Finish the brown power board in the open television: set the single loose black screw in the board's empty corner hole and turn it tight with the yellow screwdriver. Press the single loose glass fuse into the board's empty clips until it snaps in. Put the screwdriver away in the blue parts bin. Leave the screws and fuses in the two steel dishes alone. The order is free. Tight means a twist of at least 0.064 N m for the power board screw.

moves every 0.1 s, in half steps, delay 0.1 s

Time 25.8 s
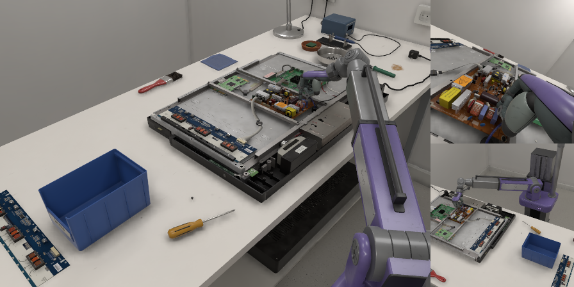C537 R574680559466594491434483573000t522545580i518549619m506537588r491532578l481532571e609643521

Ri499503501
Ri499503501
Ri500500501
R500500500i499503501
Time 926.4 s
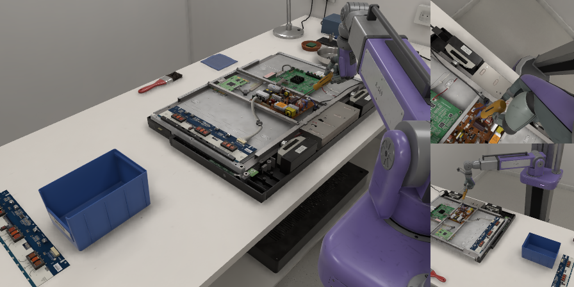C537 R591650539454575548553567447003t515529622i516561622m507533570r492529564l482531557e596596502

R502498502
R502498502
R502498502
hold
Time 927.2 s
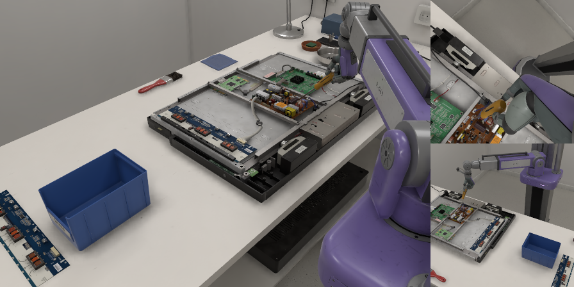C537 R593650540454575548553567447003t515529622i516561622m507533570r492529564l482531557e597596503

hold
R502498500
R502498502
R502498502
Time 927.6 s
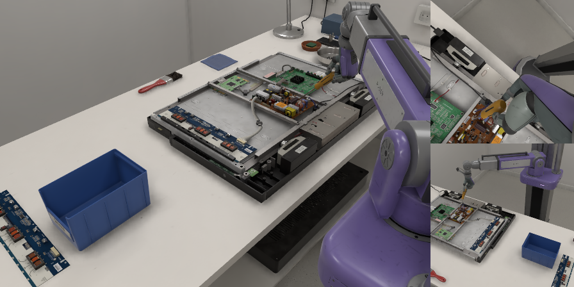C537 R593650541454575548553567447003t515529622i516561622m507533570r492529564l482531557e597596504

R502498502
hold
R502498500t506532485i506469487
R502498500
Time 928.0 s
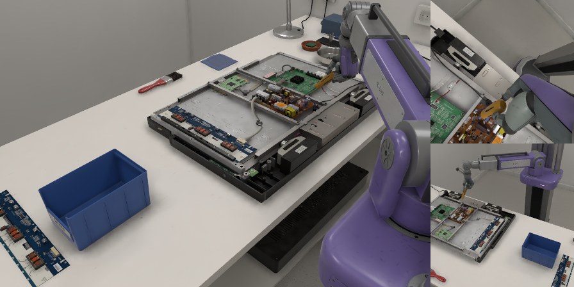C537 R593650541454575548553567447003t516529622i516561622m507533570r492529564l482531557e598596504

R502498500
Ri506468486
hold
hold
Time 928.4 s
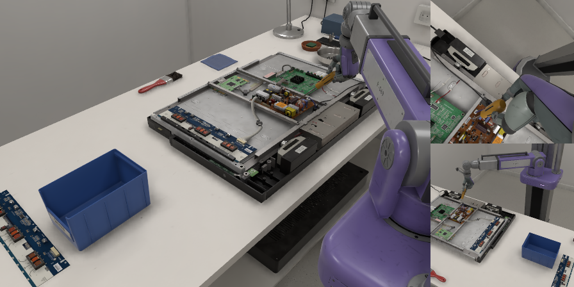C537 R594650541454575548553567447003t518529622i516561622m507533570r492529564l482531557e598596504

hold
hold
Rt502532485
hold
hold
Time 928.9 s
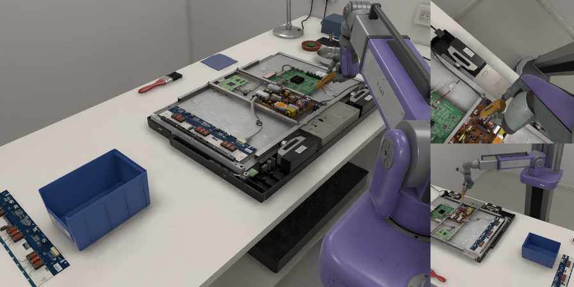C537 R594650541454575548553567447003t517529622i516561622m507533570r492529564l482531557e598596504

hold
R502498500
R502498502
hold
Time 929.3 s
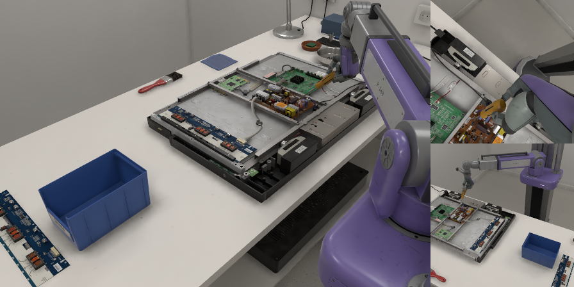C537 R594650542454575548553567447003t517529622i516561622m507533570r492529564l482531557e598596504

R502500500
R502500500
hold
R502498500
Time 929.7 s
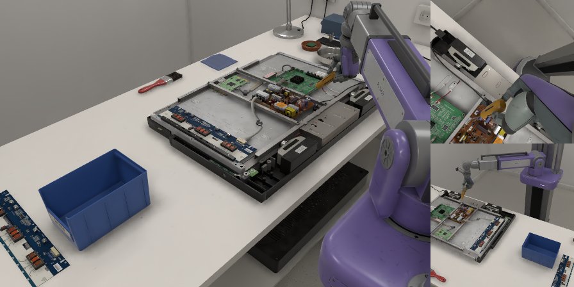C537 R594651542454575548553567447003t517529622i516561622m507533570r492529564l482531557e598596504

R502498500t501532485i506467486
hold
R500498500
hold
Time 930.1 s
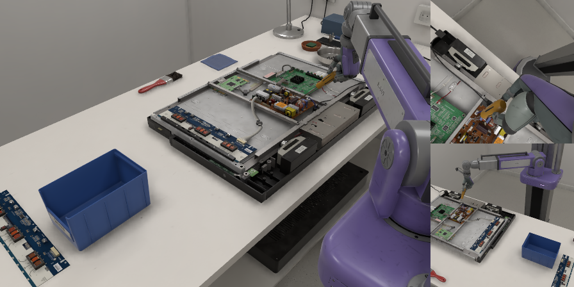C537 R594651542454575548553567447003t515529622i516561622m507533570r492529564l482531557e599596505

hold
hold
hold
hold
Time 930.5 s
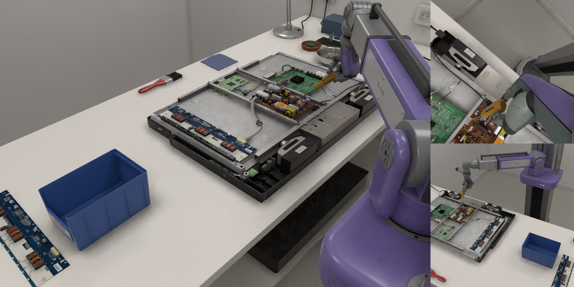C537 R594651542454575548553567447003t515529622i516561622m507533570r492529564l482531557e599596505

hold
hold
R502498500
hold
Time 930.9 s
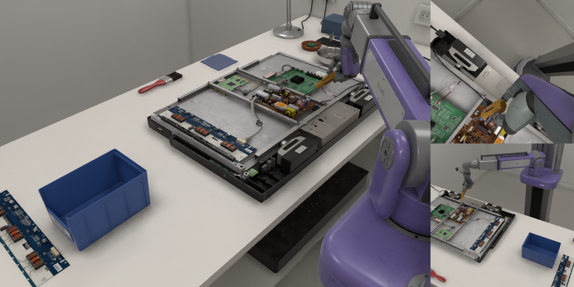C537 R595651542454575548553567447003t515529622i516561622m507533570r492529564l482531557e599596505

R502498500
R502500500
hold
R502498500
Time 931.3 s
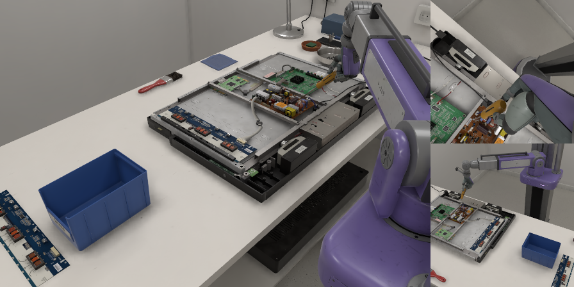C537 R595651542454575548553567447003t515529621i516561622m507533570r492529564l482531557e599596505

hold
R500498500t505532485i506468487
hold
hold
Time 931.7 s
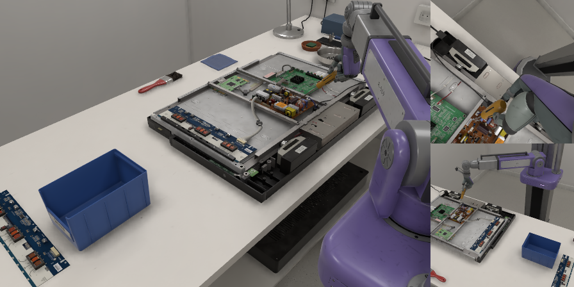C537 R595651542454575548553567447003t515529622i516561622m507533570r492529564l482531557e599596505

hold
hold
hold
hold
R502498498
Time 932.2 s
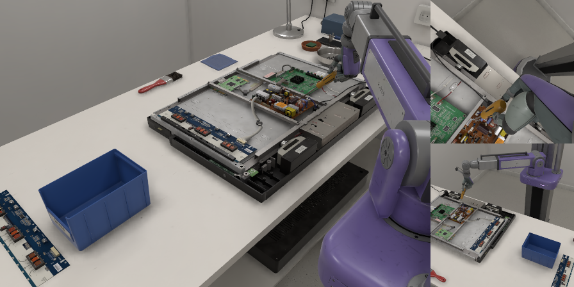C537 R595651542454575548553567447003t515529622i516561622m507533570r492529564l482531557e599596505

hold
R502498498
R502498498
R502496498
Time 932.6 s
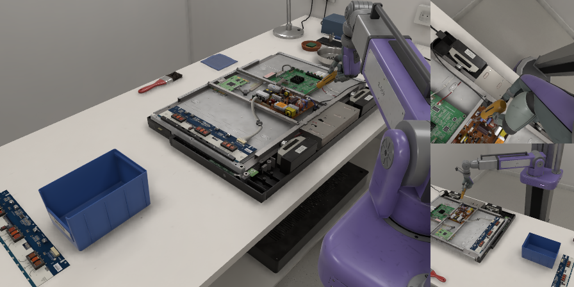C537 R595651542454575548553567447003t515529622i516561622m507533570r492529564l482531557e600596505

R502496498
hold
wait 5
R498496498
R496494499
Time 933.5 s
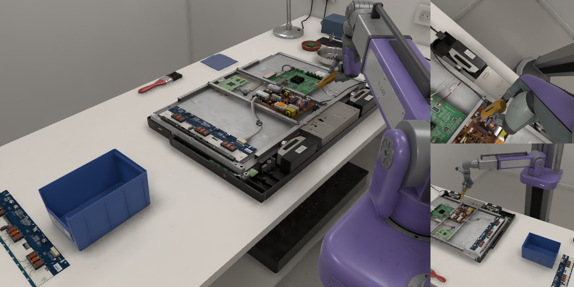C537 R596650542454575548553567447003t515529622i516561622m507533570r492529564l482531557e600596505

R493494495
R492494491
R490496490
R490498490
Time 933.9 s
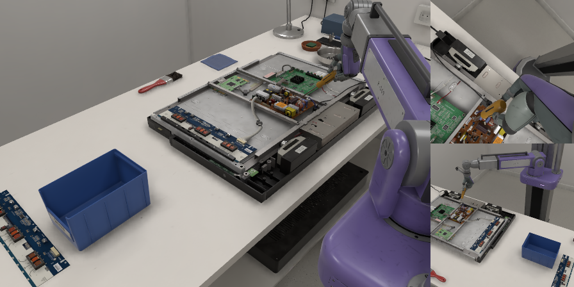C537 R594649541454575548553567447003t515529622i516561622m507533570r492529564l482531557e598595504

R490498490
R491498488
R492500490
R494502493
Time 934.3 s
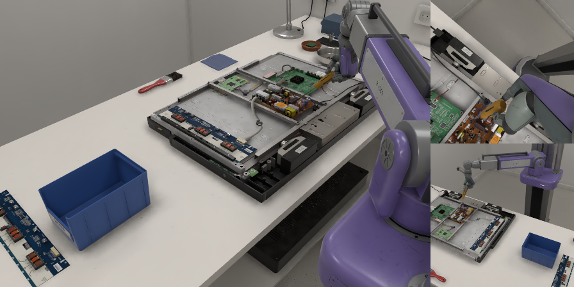C537 R592649539454575548553567447003t515529622i516561622m507533570r492529564l482531557e596595502

R497504497
hold
hold
R500500498
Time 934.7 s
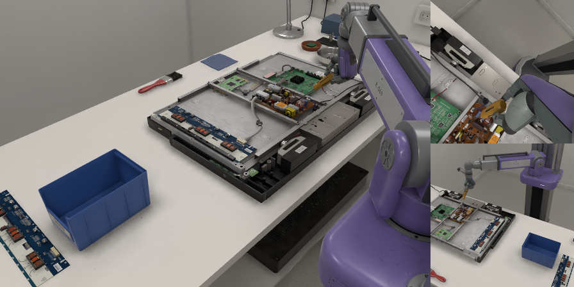C537 R591650538454575548553567447003t515529622i516561622m507533570r492529564l482531557e596596501

hold
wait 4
R500498500
R502500502
hold
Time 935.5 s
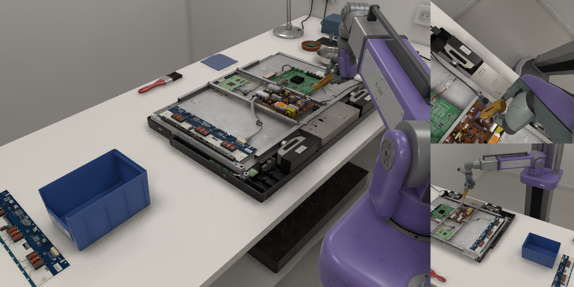C537 R591651539454575548553567447003t515529622i516561622m507533570r492529564l482531557e596596501

R502500502
R502498502
R504498501
hold
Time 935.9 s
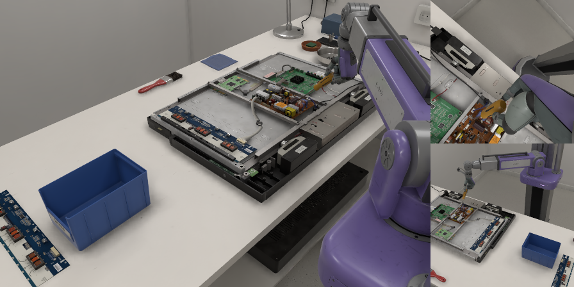C537 R592651539454575548553567447003t515529622i516561622m507533570r492529564l482531557e597596502

R502498500
R502498502
R504498501
hold
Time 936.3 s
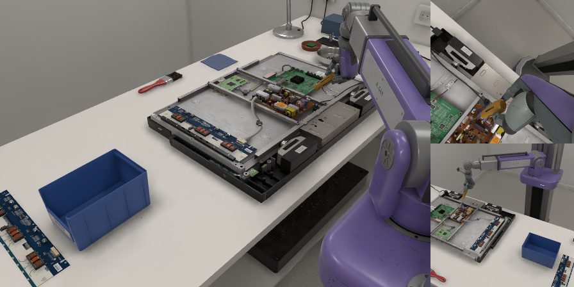C537 R593651540454575548553567447003t515529622i516561622m507533570r492529564l482531557e597596502

R504498499
hold
R502498500
hold
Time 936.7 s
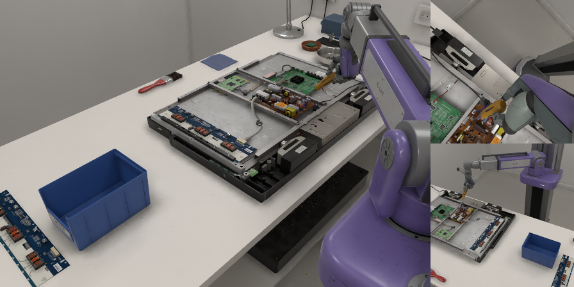C537 R593651540454575548553567447003t515529622i516561622m507533570r492529564l482531557e598596502

hold
hold
R500500500
hold
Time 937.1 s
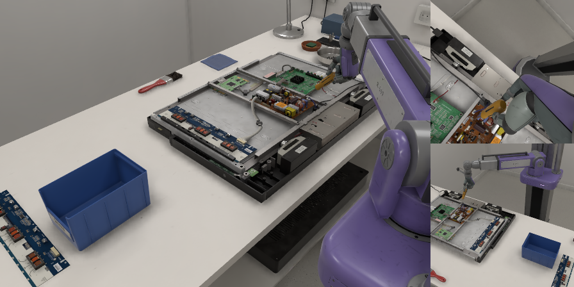C537 R593651540454575548553567447003t515529622i516561622m507533570r492529564l482531557e598596503

hold
hold
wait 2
R502498500
hold
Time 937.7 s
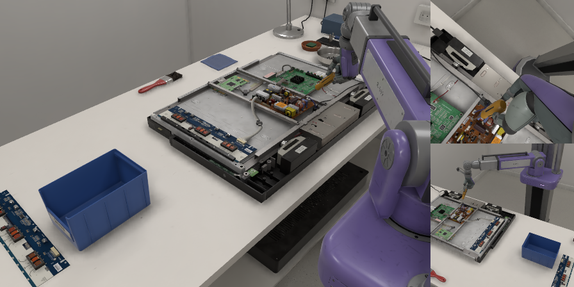C537 R593651540454575548553567447003t515529622i516561622m507533570r492529564l482531557e598596503

hold
R500496500
hold
R502498500
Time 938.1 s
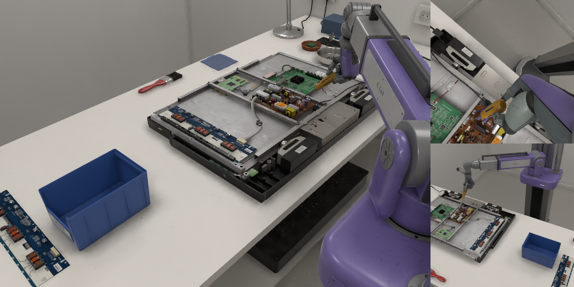C537 R593650540454575548553567447003t515529622i516561622m507533570r492529564l482531557e598596503

hold
hold
hold
hold
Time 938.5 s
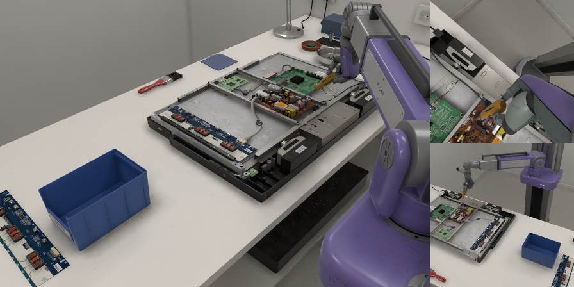C537 R594651540454575548553567447003t515529622i516561622m507533570r492529564l482531557e598596503

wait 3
R500500500
hold
R500500500
R500498500
R500498500
R500498500
hold
hold
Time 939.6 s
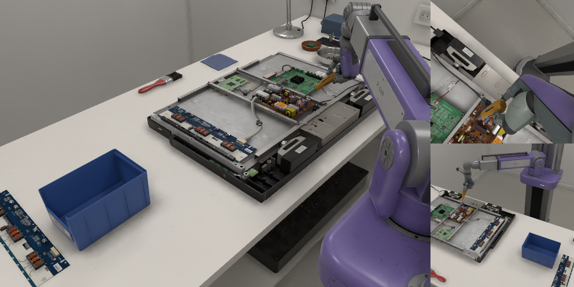C537 R594651541454575548553567447003t515529622i516561622m507533570r492529564l482531557e598596503

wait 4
R500494498
R500492498
R502490498
R504490499
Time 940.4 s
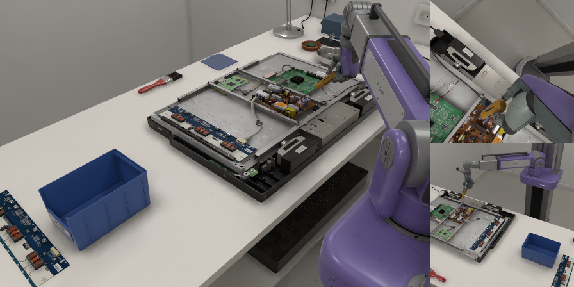C537 R594649540454575548553567447003t515529622i516561622m507533570r492529564l482531557e598595503

R506492499
R508496500
R511498502
R511498502
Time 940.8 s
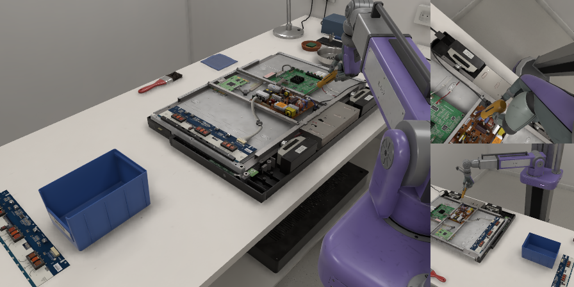C537 R596649541454575548553567447003t515529622i516561622m507533570r492529564l482531557e600595504

R508498500
R506500499
R506504499
R504504499
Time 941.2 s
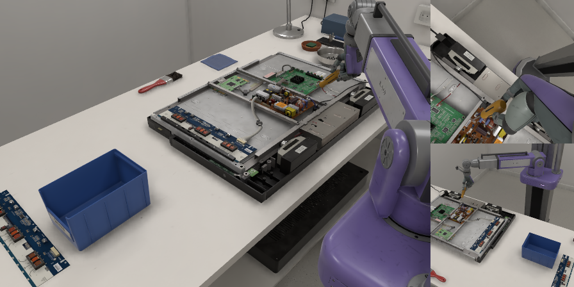C537 R597649541454575548553567447003t515529622i516561622m507533570r492529564l482531557e601595504

R502504500
R500504500
hold
hold
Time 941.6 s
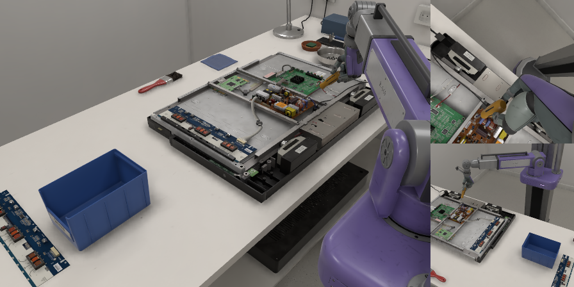C537 R597650541454575548553567447003t515529622i516561622m507533570r492529564l482531557e601596504

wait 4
R500500500
R498500500
hold
R498498500
R498498500
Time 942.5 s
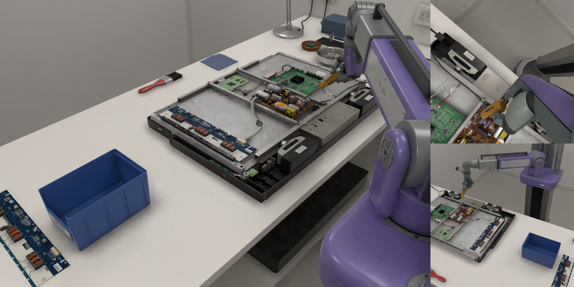C537 R597651542454575548553567447003t515529622i516561622m507533570r492529564l482531557e601596504

R496498501
R496498501
R498498502
R498500502
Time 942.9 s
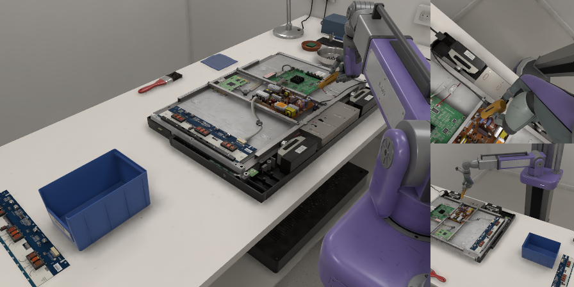C537 R596651542454575548553567447003t515529622i516561622m507533570r492529564l482531557e600596505

R498500500
R496498501
hold
R498498500
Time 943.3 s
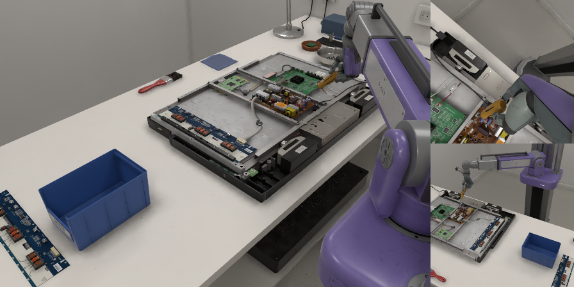C537 R596651543454575548553567447003t515529622i516561622m507533570r492529564l482531557e600596505

hold
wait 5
R498498500
hold
R498496500
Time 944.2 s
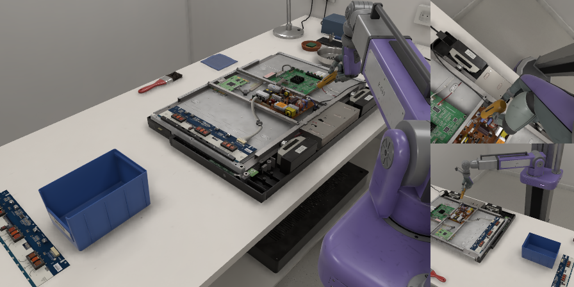C537 R596651543454575548553567447003t515529622i516561622m507533570r492529564l482531557e600596506

R498496500
hold
R498498502
R497498503
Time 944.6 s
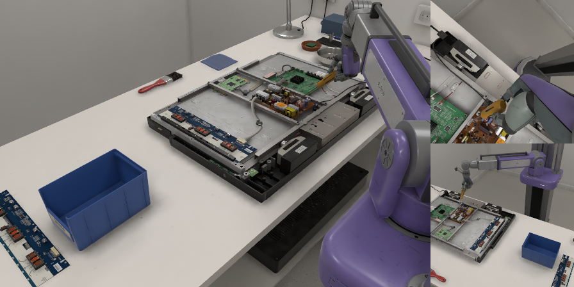C537 R595650543454575548553567447003t515529622i516561622m507533570r492529564l482531557e599596506

hold
R498498500t503532485
R498498500
R498498500
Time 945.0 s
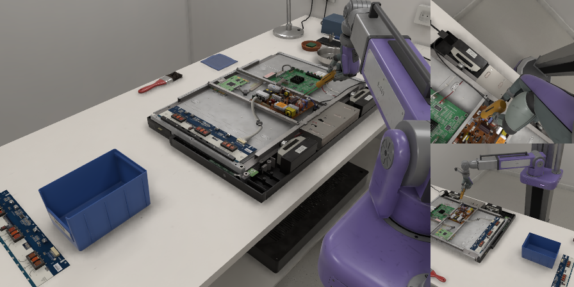C537 R595650544454575548553567447003t515529622i516561622m507533570r492529564l482531557e599596507

R498498500
R498498500
hold
hold
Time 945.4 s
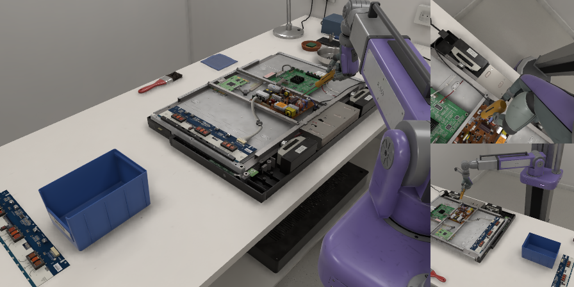C537 R594650544454575548553567447003t515529621i516561622m507533570r492529564l482531557e598596507

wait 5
R502498498
R503498495
R503496495
R503492495
R503484493
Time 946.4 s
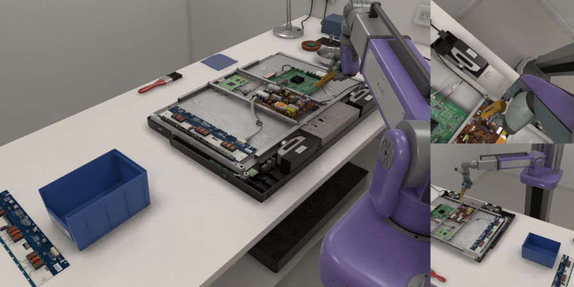C537 R595650544454575548553567447003t515529622i516561622m507533570r492529564l482531557e599595506

R498460488497496497500
R490440484496492491500
R482446492495484485500
R474466503493478479500
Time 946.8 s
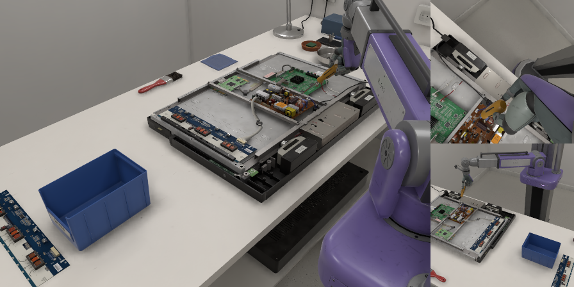C537 R594641541456578545558563448003t515529621i516561622m507533570r492529564l482531557e595587506

R470476511493474475500
R470478511492474473500
R470478511493474475500
R470478511491474475500
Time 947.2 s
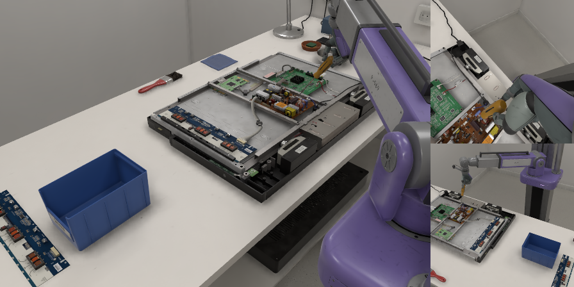C537 R588637543464587532577548458003t515529621i516561622m507533570r492529564l482531557e583583511

R470478511491474475500
R470480511493474475500
R467480509493474475500
R467480509492476473500
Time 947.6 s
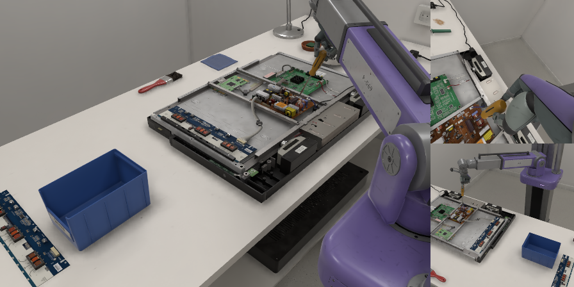C537 R582633545475595520591530472003t514529621i516561622m507533570r492529564l482531557e570581515

R469480509492474473500
R469480509493474475500
R469480509493476475500
R469480509493476475500
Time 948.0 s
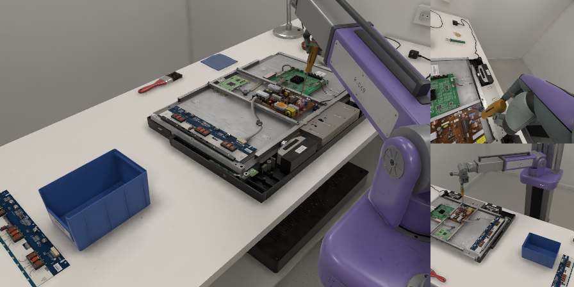C537 R575629547491599511599510489003t514529621i516561622m507533570r492529564l482531557e556580517

R469480509491474475500
R469480509491474475500
R473482508493478479500t505532485
R478486505494482483500
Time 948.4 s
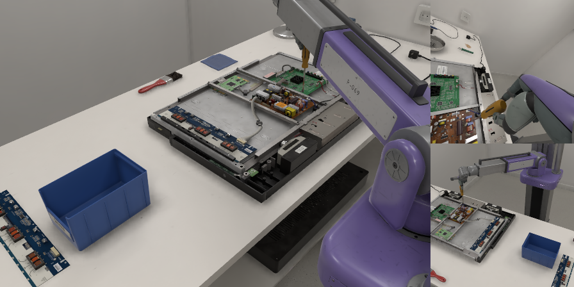C537 R569625549508600504599491507003t514529621i516561622m507533570r492529564l482531557e545581517

R484490503497486486500
R488492502498490490500
hold
R500496498
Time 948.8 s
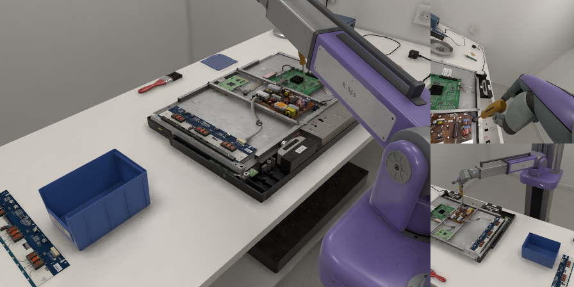C537 R566623550517599503597483517003t515529622i516561622m507533570r492529564l482531557e540582516

hold
hold
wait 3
R504498499
hold
